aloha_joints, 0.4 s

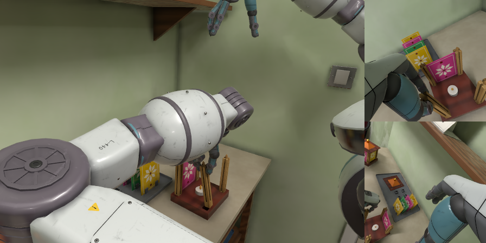R joints 28 123 43 84 134 -85 -12, 598 -417 1398, 0 0 -100, 82 57 0, 119, tips 21 -14 152, 30 130 154, 6 130 155. L joints 138 14 -85 118 74 -92 106, 565 -195 993, -13 -14 -98, -99 2 13, 5, tips 21 -39 153, 24 -74 155, 9 -55 79. Torso joints 290. Base. Camera 283 417 1411, 48 -80 -37, -85 -53 4
[2.414, 0.245, -1.480, 2.062, 1.295, -1.604, 1.851, 0.04, 0.021, -0.039, 0.153, 0.024, -0.074, 0.155, 0.009, -0.055, 0.079, 0.490, 2.151, 0.749, 1.475, 2.344, -1.488, -0.217, 1.00, 0.021, -0.014, 0.152, 0.030, 0.130, 0.154, 0.006, 0.130, 0.155, 0.290, 0.000, 0.000, 0.000]

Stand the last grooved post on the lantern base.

[2.405, 0.254, -1.487, 2.063, 1.287, -1.608, 1.868, 0.00, 0.024, -0.051, 0.150, 0.026, -0.063, 0.152, 0.009, -0.056, 0.079, 0.490, 2.151, 0.749, 1.475, 2.344, -1.488, -0.217, 1.00, 0.021, -0.014, 0.152, 0.030, 0.130, 0.154, 0.006, 0.130, 0.155, 0.290, 0.000, 0.000, 0.000]
